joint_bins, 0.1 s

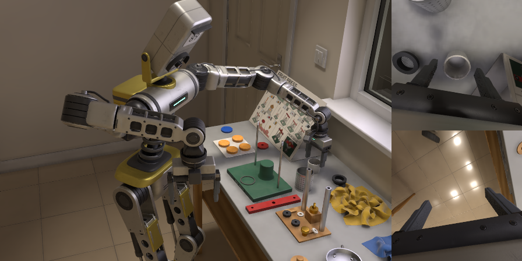R joints -16 125 19 113 -59 77 -95, 370 -335 321, 0 0 -100, 81 58 0, 110. L joints 77 54 -99 61 -87 69 -113, 504 441 60, 0 0 -100, -87 50 0, 76. Torso joints 465. Base. Camera 876 -1176 1074, -45 75 -48, 86 51 -1

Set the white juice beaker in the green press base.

128 128 128 128 128 128 128 255 126 126 128 125 128 126 127 176 128 128 128 128
